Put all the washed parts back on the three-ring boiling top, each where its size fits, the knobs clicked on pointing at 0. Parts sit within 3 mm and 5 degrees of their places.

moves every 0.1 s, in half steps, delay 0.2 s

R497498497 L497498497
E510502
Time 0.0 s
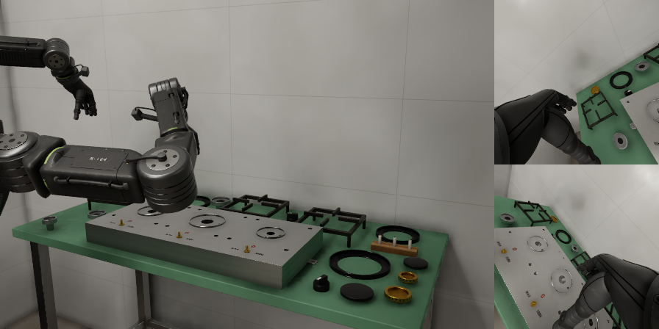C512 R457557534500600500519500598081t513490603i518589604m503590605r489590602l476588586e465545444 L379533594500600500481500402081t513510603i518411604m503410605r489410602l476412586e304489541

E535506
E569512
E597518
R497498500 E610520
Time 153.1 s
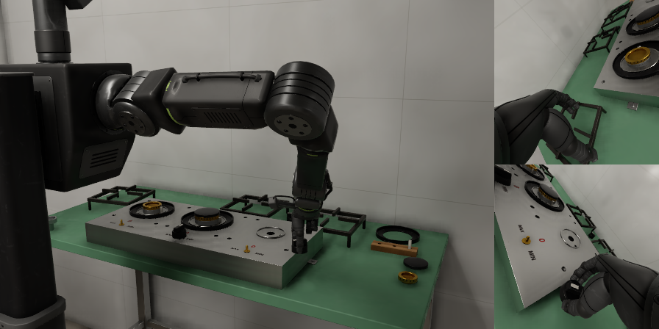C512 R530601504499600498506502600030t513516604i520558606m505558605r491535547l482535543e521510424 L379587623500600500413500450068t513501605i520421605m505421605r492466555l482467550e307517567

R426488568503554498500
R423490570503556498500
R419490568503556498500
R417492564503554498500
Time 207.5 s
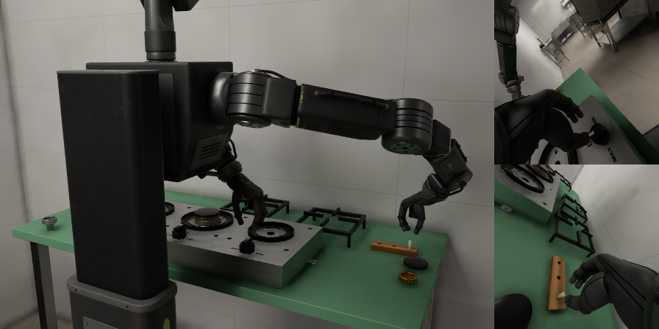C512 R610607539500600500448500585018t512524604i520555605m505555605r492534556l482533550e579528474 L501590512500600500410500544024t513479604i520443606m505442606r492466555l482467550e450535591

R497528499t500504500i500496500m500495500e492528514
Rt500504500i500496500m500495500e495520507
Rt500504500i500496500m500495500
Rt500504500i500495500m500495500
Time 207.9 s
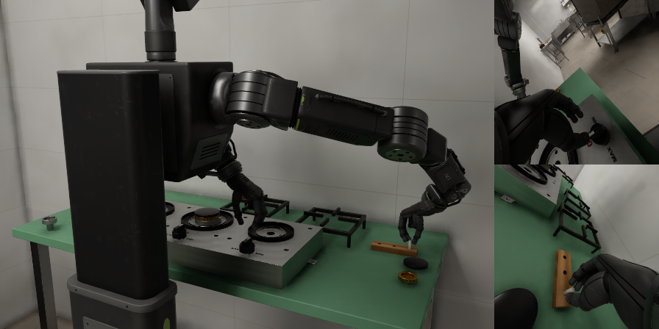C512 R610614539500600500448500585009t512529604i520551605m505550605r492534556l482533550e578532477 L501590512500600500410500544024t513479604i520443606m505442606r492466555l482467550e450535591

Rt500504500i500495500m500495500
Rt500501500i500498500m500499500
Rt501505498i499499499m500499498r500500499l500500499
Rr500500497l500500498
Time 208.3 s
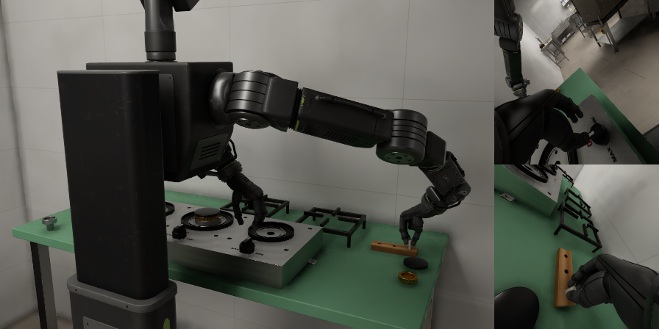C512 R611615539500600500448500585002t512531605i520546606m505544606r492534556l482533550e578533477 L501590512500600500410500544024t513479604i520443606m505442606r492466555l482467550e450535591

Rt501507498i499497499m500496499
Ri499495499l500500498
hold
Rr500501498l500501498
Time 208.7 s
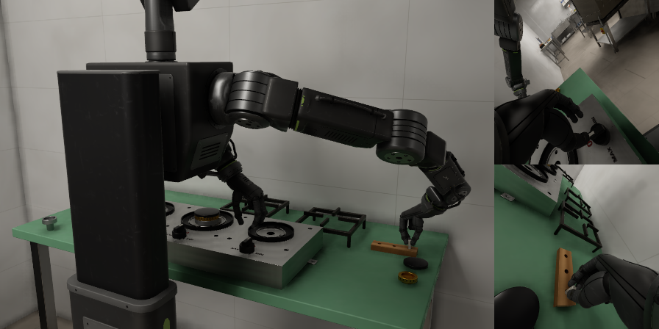C512 R611615539500600500448500585001t513533604i520547606m506544605r492534553l482533549e578533477 L501590512500600500410500544024t513479604i520443606m505442606r492466555l482467550e450535591

hold
hold
R496486498
R495472499
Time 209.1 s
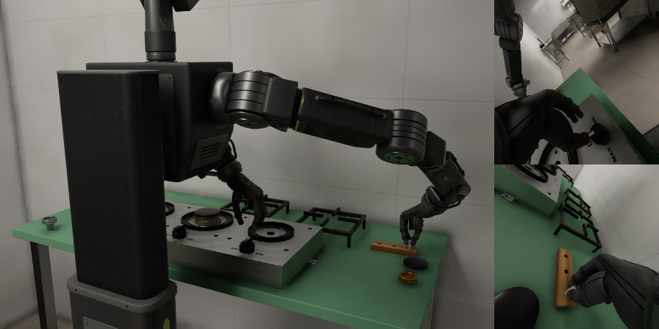C512 R611615539500600500448500585000t513532605i520546606m506542606r492535551l482534546e578533477 L501590512500600500410500544024t513479604i520443606m505442606r492466555l482467550e450535591

R486458499501494502500
R469450502504488502500
R437452506505478504500m500500499
R408456509507470505500
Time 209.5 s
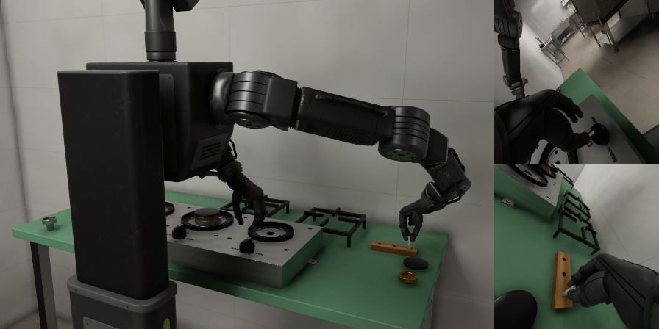C512 R610611538500600500447500585000t513532605i520546606m506542605r492535551l482534546e578531475 L501590512500600500410500544024t513479604i520443606m505442606r492466555l482467550e450535591

R382462512508464507500
R366468512509460508500
R360472514511458507500e500486479
R356474514511456507500e499484482
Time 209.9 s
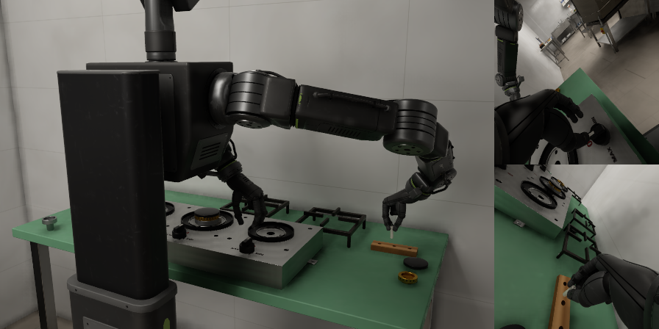C512 R596604540497600503434496575000t512533604i520547606m506542605r492535551l482534546e579527469 L501590512500600500410500544024t513479604i520443606m505442606r492466555l482467550e450535591

R356474514511456507500
R354474515513456506500
R356474514513458506500
R356474514515458505500
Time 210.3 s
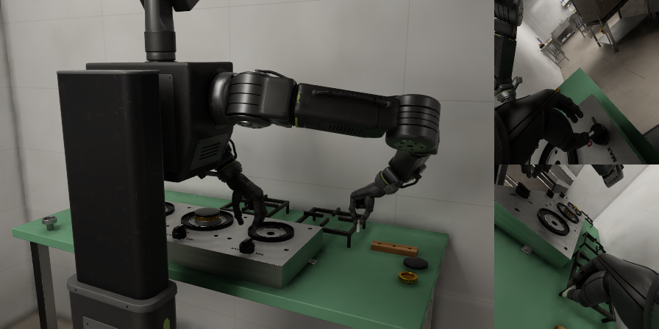C512 R573600542493599508419490557000t512533604i520547606m506542605r492535551l482534546e579525465 L501590512500600500410500544024t513479604i520443606m505442606r492466555l482467550e450535591

R356474514515458505500
R357476513514458504500
R366480512514460504500e503508537
R381488510511464503500
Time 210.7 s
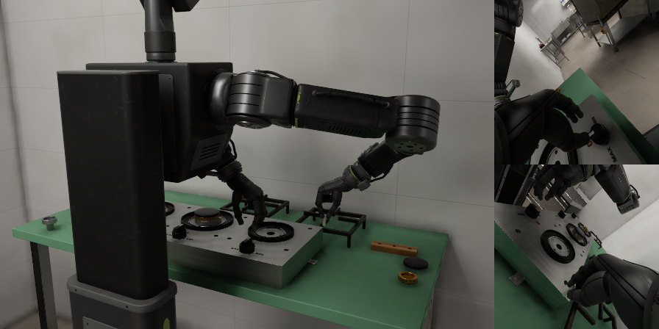C512 R551596544488598513408484536000t512533604i520547606m506542605r492535551l482534546e579525466 L501590512500600500410500544024t513479604i520443606m505442606r492466555l482467550e450535591

R408498509511472503500
R434508506508480502500
R460510502505488501500
hold
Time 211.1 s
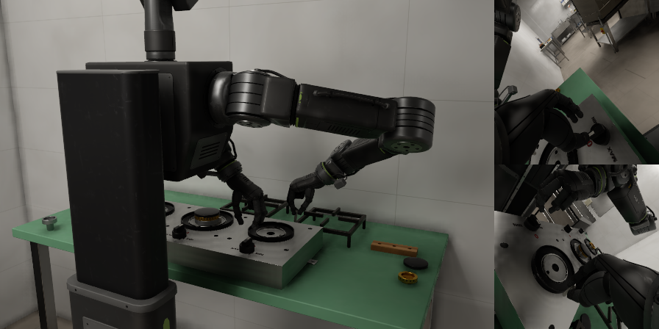C512 R533595546484597516403481518000t512533604i520547606m506542605r492535551l482534546e579526471 L501590512500600500410500544024t513479604i520443606m505442606r492466555l482467550e450535591

hold
hold
hold
R491502489498498504500
R488506479496498505500
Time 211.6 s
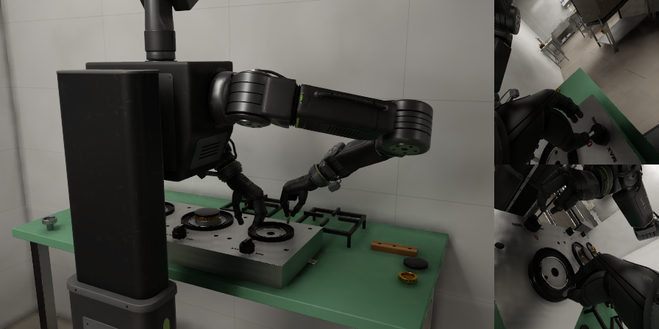C512 R530596546483597517403480514000t512533604i520547606m506542605r492535551l482534546e579528473 L501590512500600500410500544024t513479604i520443606m505442606r492466555l482467550e450535591

R483508471494498506500
R481510467492498507500
R477510465493498508500
R478510466493498508500
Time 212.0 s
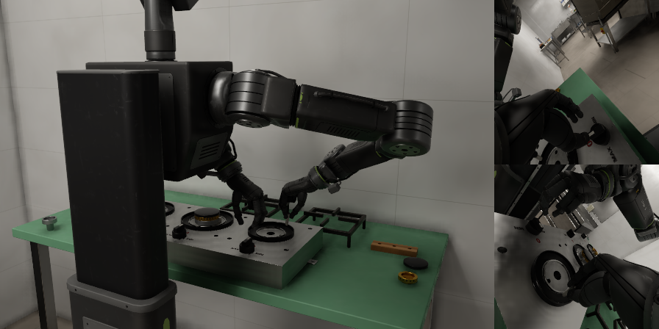C512 R529597543481597516403479513000t512533604i520547606m506542605r492535551l482534546e579528472 L501590512500600500410500544024t513479604i520443606m505442606r492466555l482467550e450535591

R481510472494498506500
R485508478494498506500
R490510487
R494510494
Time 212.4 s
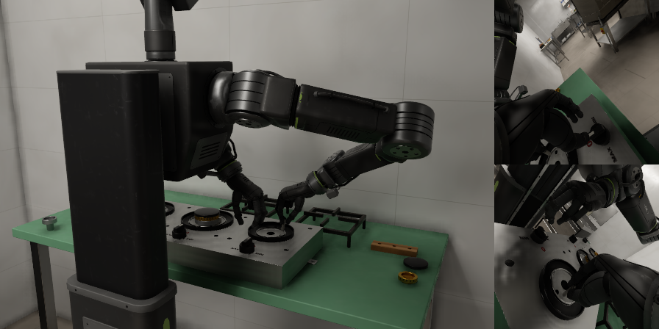C512 R526599538477596512404475513000t512533604i520547606m506542605r492535551l482534546e579529470 L501590512500600500410500544024t513479604i520443606m505442606r492466555l482467550e450535591

R496510498499500498500
R497508499498500497500
R494504501493500492500
R493502504489500488500
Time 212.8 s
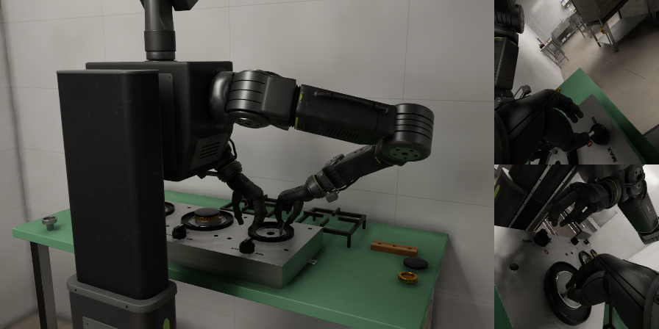C512 R525600537475596510404474513000t512533604i520547606m506542605r492535551l482534546e578530470 L501590512500600500410500544024t513479604i520443606m505442606r492466555l482467550e450535591

R491502508484500484500
R491502508480500481500e505490541
R491502508481500483500
R491500505485500486500
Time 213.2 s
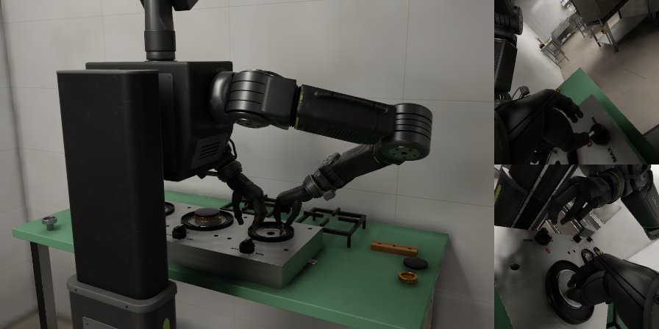C512 R524601537480598505403480514000t512533604i520547606m506542605r492535551l482534546e579530473 L501590512500600500410500544024t513479604i520443606m505442606r492466555l482467550e450535591

R495500503490500490500
hold
hold
hold
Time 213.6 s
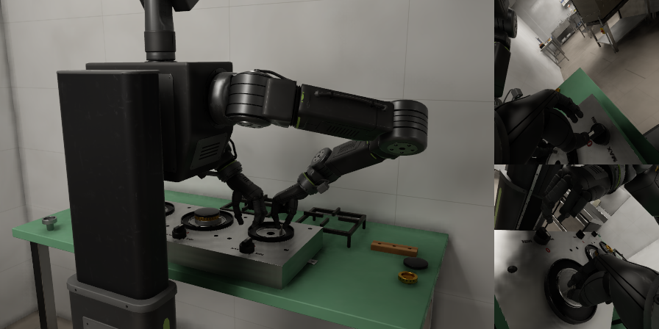C512 R524602538488599496402489515000t512533604i520547606m506542605r492535551l482534546e579529478 L501590512500600500410500544024t513479604i520443606m505442606r492466555l482467550e450535591

hold
R497504499
R497510499
R496514498
R497514499
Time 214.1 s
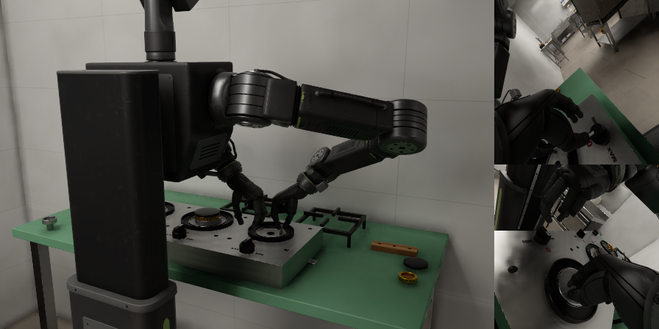C512 R524602538489599495402490516000t512533604i520547606m506542605r492535551l482534546e579528479 L501590512500600500410500544024t513479604i520443606m505442606r492466555l482467550e450535591

R497510499
hold
R497502499
hold
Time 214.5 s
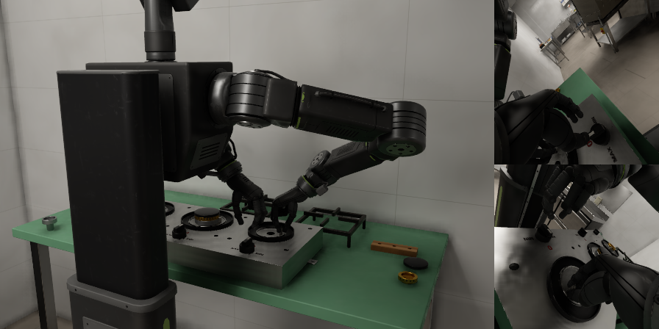C512 R524604538489599495402490516000t512533604i520547606m506542605r492535551l482534546e579530480 L501590512500600500410500544024t513479604i520443606m505442606r492466555l482467550e450535591

hold
hold
R497498499t500504499i500496499m500500501
Rt500501500i500499500m500500501
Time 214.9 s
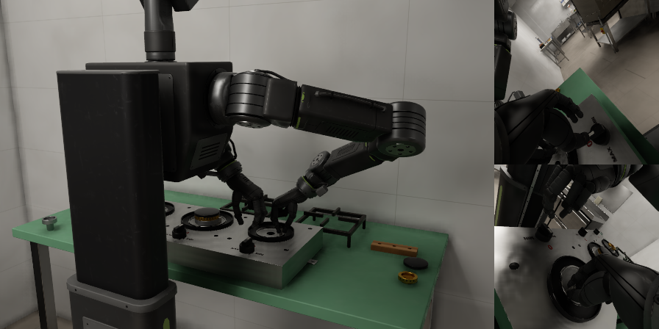C512 R524605538489599495402490516000t512533604i520547606m506542604r492535551l482534546e579530480 L501590512500600500410500544024t513479604i520443606m505442606r492466555l482467550e450535591

R497496499t500499500i500501500m500501500
Rt500498500i499501500m500502499
Rt500498500i499502500
Rt500497500i499502500m500503500
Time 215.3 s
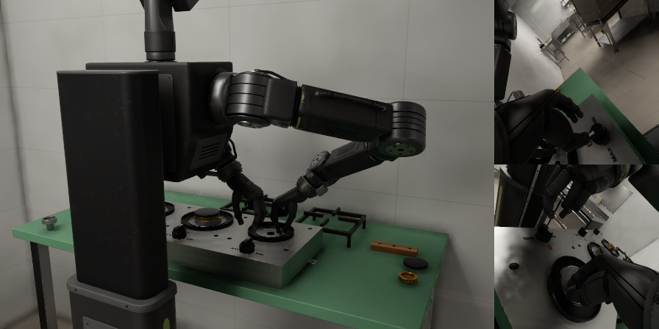C512 R524604538489599495402490516000t512532605i520548606m505542605r492535551l482534546e579530480 L501590512500600500410500544024t513479604i520443606m505442606r492466555l482467550e450535591

Rt500494500i500506499m500509501r500500501l500500501
Ri500506499m500511501r500500502
Ri500505498m500511501
Ri500501500m500504501r500500502l500500501
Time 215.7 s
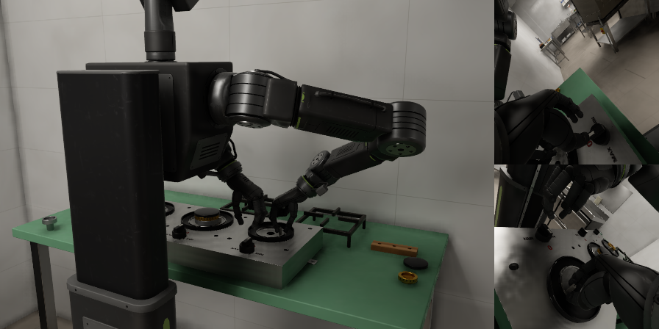C512 R524604538489599495402490516010t512528605i520552606m505548605r492535552l482534547e579530479 L501590512500600500410500544024t513479604i520443606m505442606r492466555l482467550e450535591

Ri500499500m500500501r500500502l500500501
Rm500498500l500500501
Rl500500501
Ri500499500r500499501
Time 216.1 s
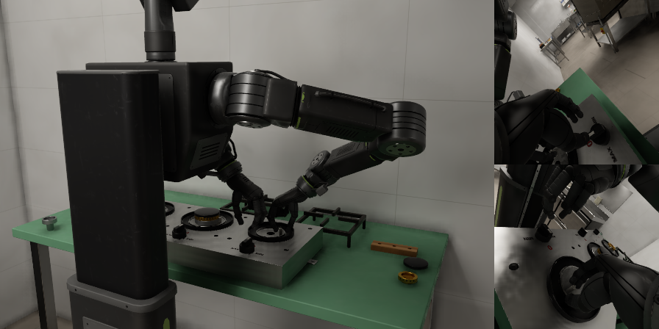C512 R524604538489599495402490516016t512525605i520554605m505554606r492534554l482534548e579530479 L501590512500600500410500544024t513479604i520443606m505442606r492466555l482467550e450535591

hold
Rl501500501
Rl501499501
Rl501499501
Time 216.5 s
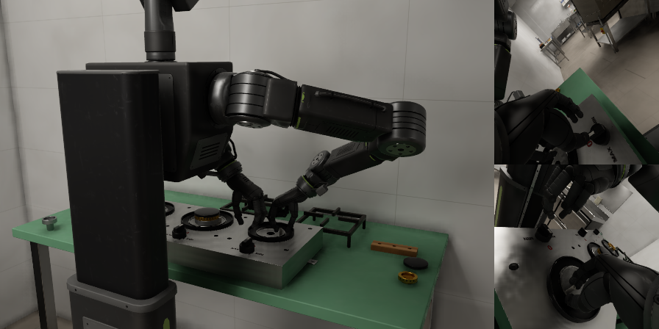C512 R524604538489599495402490516016t512525605i520553605m505553605r492534555l481534549e579530479 L501590512500600500410500544024t513479604i520443606m505442606r492466555l482467550e450535591

hold
hold
hold
hold
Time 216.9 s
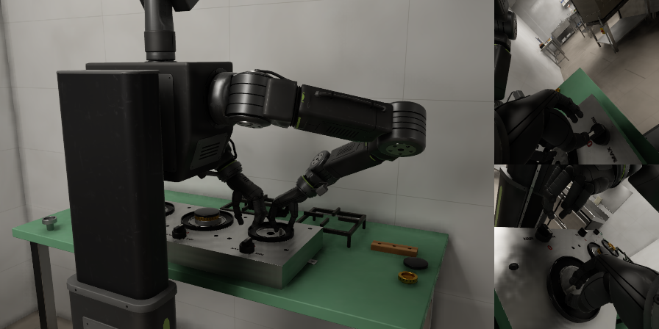C512 R524604538489599495402490516016t512525605i520553605m505553605r492534555l482533550e579530479 L501590512500600500410500544024t513479604i520443606m505442606r492466555l482467550e450535591

hold
R497496499
R497482499 Lt500506500i500494499m500494499
R501466497t500497500i500503500m500503500 L497498502t500511500i500488499m500488499
R515458489500506500500t500492500i500508500m500508500 L497500518t500516501i500484500m500484500
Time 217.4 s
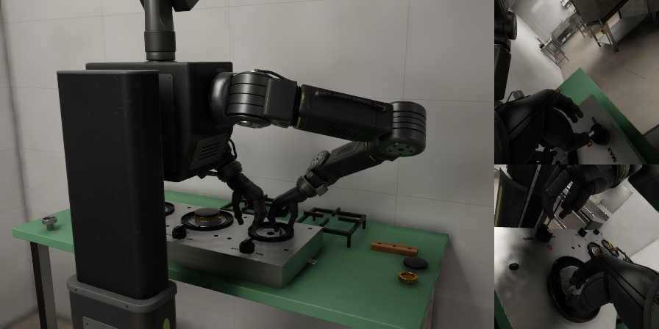C512 R524604538489599495402490516016t512525605i520553605m505553605r492533555l482533550e579530479 L501590512500600500410500544024t513479604i520443606m505442606r492466555l482467550e450535591

R534460478499512498500t500487500i500513500m500513500 L497500539t500512500i500488500m500488500
R563476461500520496500t500483500i500517500m500517500 L496500558
R586494448500526496500t500485500i500514500m500514500 L495498567
R603510438499530494500i500509500 L490492579
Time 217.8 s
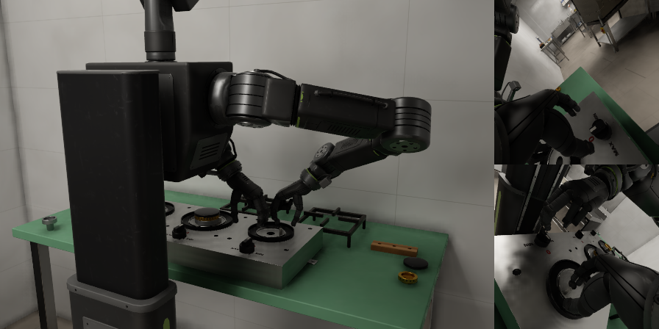C512 R527598536490599495402491519034t512516605i520563605m505563605r492533555l482533550e579527475 L501590516500600500410500544055t512494605i520427605m505427605r492466555l482467550e448534592

R612518433499532494500 L486484591t500501500
R615522431499532494500 L481476603
R617522430499532494500 L479470611500498500500e415418537
R617524430499534494500 L472454611500492500500
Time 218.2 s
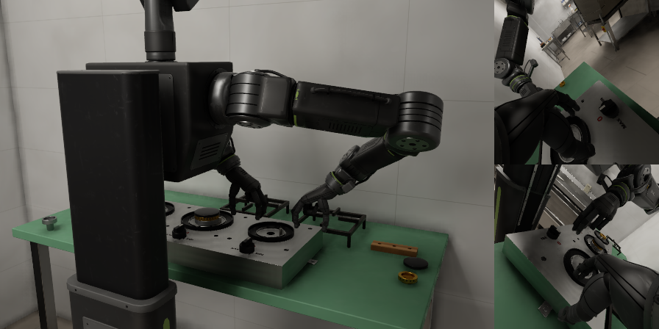C512 R544600527492600497407493535058t512504605i520574606m505574605r492533555l482533550e578523460 L499589528501600500410500544058t512496604i520426605m505425605r492466555l482467550e438528598

R617524430499534494500 L469438606500484500500
R617524430499534494500 L465430599501478502500
R617522430499532491500 L466430589501476502500
R617522430499532491500 L470440573501480502500
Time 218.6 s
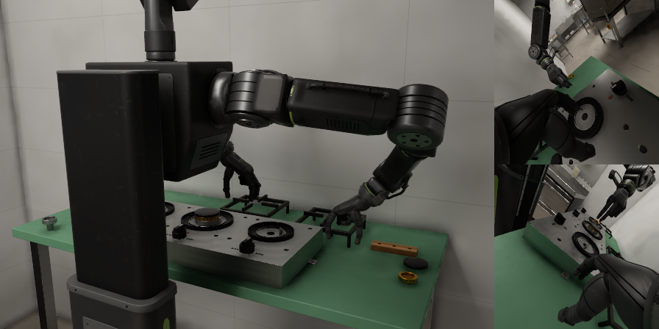C512 R563604517493600498414495552058t512504605i520574606m505574605r492533555l482533550e575520449 L495582546501600500408501539058t512496604i520426605m505425605r492466555l482467550e423516604

R615522431499532491500 L477454552500484500500
R606522436500530493500 L486472531
R593520444500526493500
R572514456501522495500
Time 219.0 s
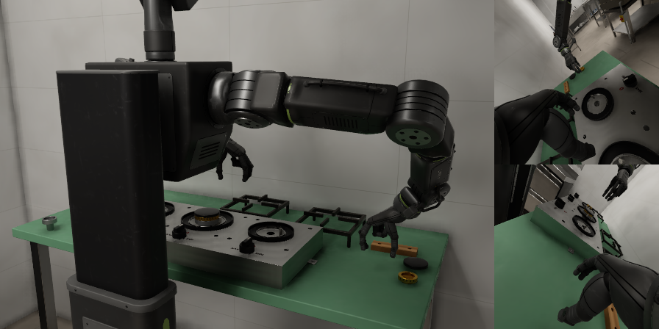C512 R582607506497600499425498566058t512504605i520574606m505574605r492533555l482533550e573518445 L491573557500600500404500529058t512496604i520426605m505425605r492466555l482467550e410506604

R553510467500516496500 L497498502
R531504482
hold
hold
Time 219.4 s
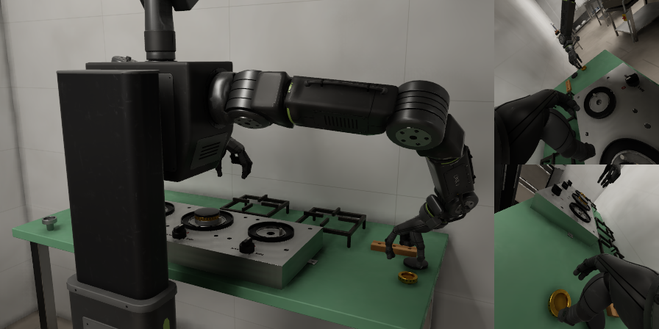C512 R594610500499600500433499574058t512504605i520574606m505574605r492533555l482533550e573518444 L490572558500600500404500528058t512496604i520426605m505425605r492466555l482467550e408504604

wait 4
L496500498
hold
hold
L497500499
hold
L497500499
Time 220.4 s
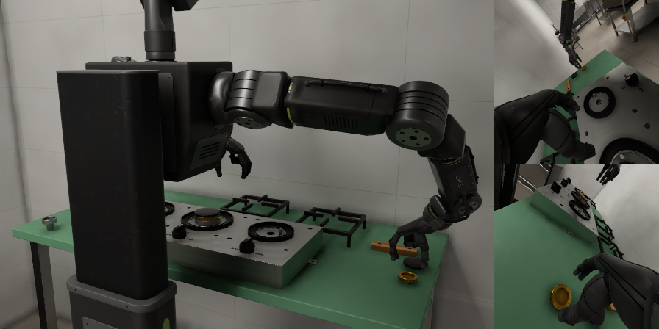C512 R595610499499600499434500575058t512504605i520574606m505574605r492533555l482533550e573518445 L490572558500600500404500528058t512496604i520426605m505425605r492466555l482467550e408504604

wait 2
L498498497
L503496494499502498500
L511490487497502495500e504518502
L519484480493504492500e506530503
L525476472491504489500e507540505
R497498499e501498502 L529468467488504484500e506552503
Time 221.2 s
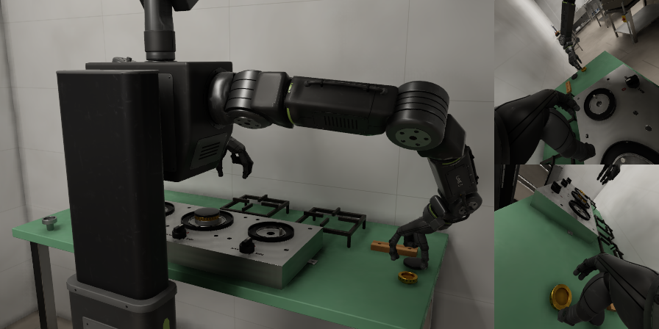C512 R595610499499600499434500575058t512504605i520574606m505574605r492533555l482533550e573519445 L491571558501600499404501528058t512496604i520426605m505425605r492466555l482467550e408505604

L537460465485504481500e508562502
L542452464483504478500e504580500
L544440468481502474500e504590495
L543432475477500472500e501598490
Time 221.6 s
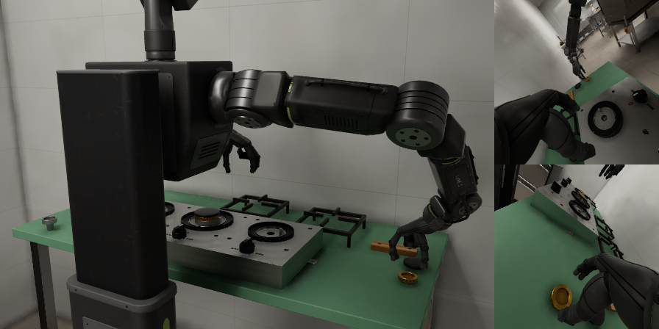C512 R595610499499600499434500575058t512504605i520574606m505574605r492533555l482533550e573518445 L497566552509599492405511530058t512496604i520426605m505425605r492466555l482467550e410512604

L541426488475494468500e495606484
L537418504471490466500e491614475
L531416526471484466500e486620467
L520418551468478465500e476630454
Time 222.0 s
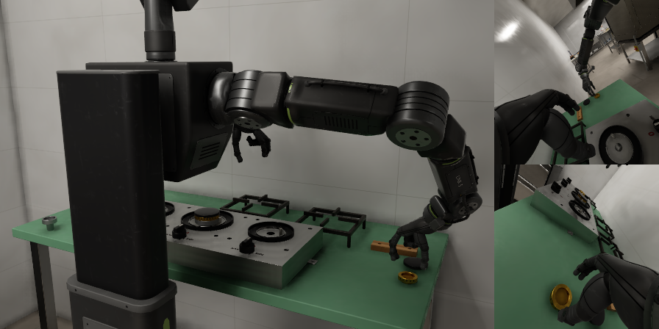C512 R595610499499600499434500575058t512504605i520574606m505574605r492533555l482533550e573519445 L505555548524595481408529528058t512496604i520426605m505425605r492466555l482467550e410526603

L508426578468470468500e470630444
L489440605466464469500e460630431
L469458631468456472500e450626418
L444484655468450477500e441620405
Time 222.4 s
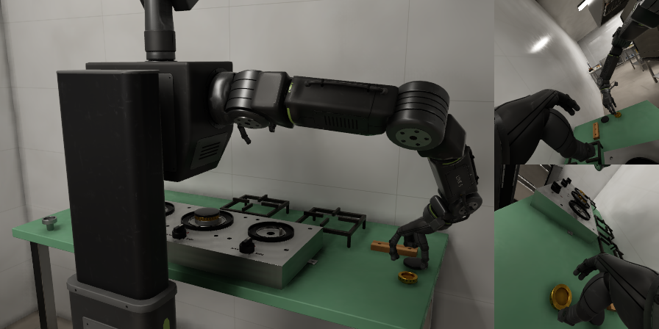C512 R595610499499600499434500575058t512504605i520574606m505574605r492533555l482533550e573518445 L509543554541586471413546514058t512496604i520426605m505425605r492466555l482467550e407546597

L418512670468444484500e432612394
L387542676469440490500e425600382
L354570676471436498500e419588371
L323594666473432506500e412570364
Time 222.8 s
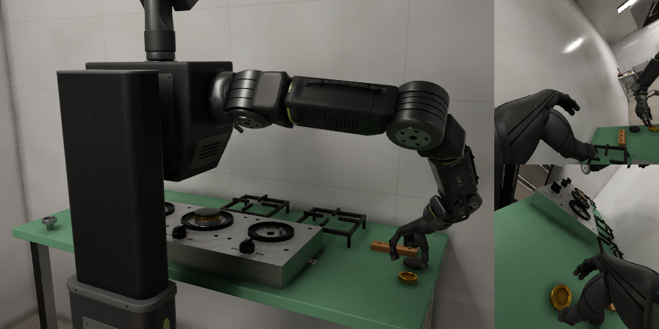C512 R595610499499600499434500575058t512504605i520574606m505574605r492533555l482533550e573518445 L501538579562573470421558479058t512496604i520426605m505425605r492466555l482467550e399565584

L292614647474430515500e408554357
L263626622476432523500e405534354
L242630593479434531500e404516352
L224624562481436536500e405496354
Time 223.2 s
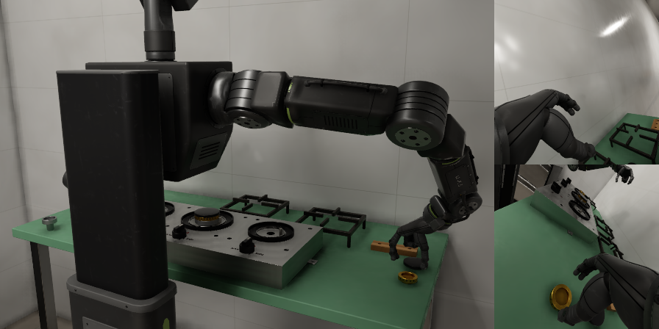C512 R595610499499600499434500575058t512504605i520574606m505574605r492533555l482533550e573518445 L479550603569569481433553448058t512496604i520426605m505425605r492466555l482467550e386577563

L213612531483438542500e407478358
L211592503485442546500
L217568478486448547500
L229544458487454549500
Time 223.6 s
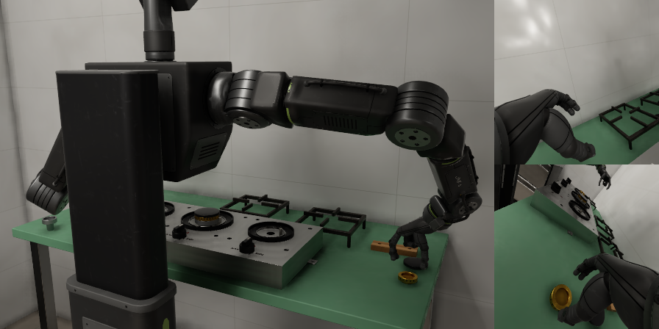C512 R595610499499600499434500575058t512504605i520574606m505574605r492533555l482533550e573519445 L431572615560580497451533419058t512496604i520426605m505425605r492466555l482467550e371578539

L244520444488458551500e431428392
L264496435489464550500e437422402
L290478432490470547500e444418415
L316464433491474544500e454422427
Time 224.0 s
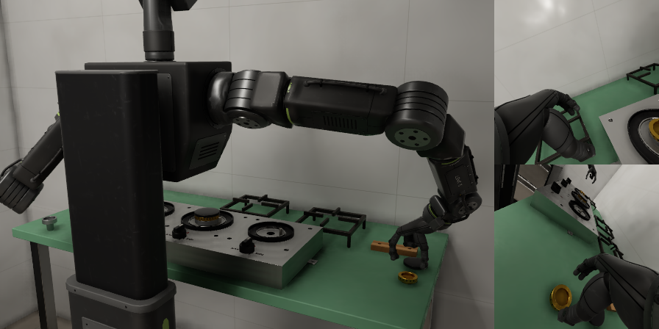C512 R595610499499600499434500575058t512504605i520574606m505574605r492533555l482533550e573519445 L388579609538593503468516407058t512496604i520426605m505425605r492466555l482467550e360571519

L342456438492478542500e462428439
L369454444493482536500e468434449
L394454452495486531500e476444458
L420460461496490525500e482454469
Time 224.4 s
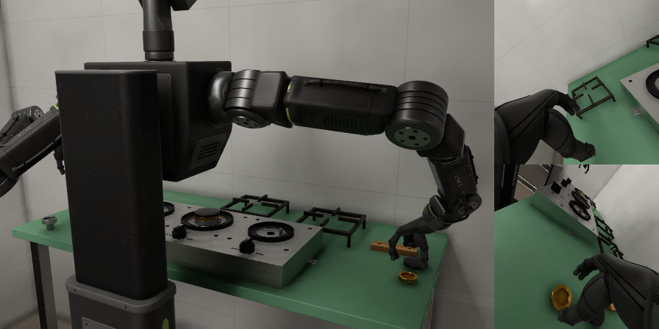C512 R595610499499600499434500575058t512504605i520574606m505574605r492533555l482533550e573519445 L359574598515599502479506402058t512496604i520426605m505425605r492466555l482467550e352558506

L443468473497492518500e488464479
L465478483498496513500
hold
L491496496
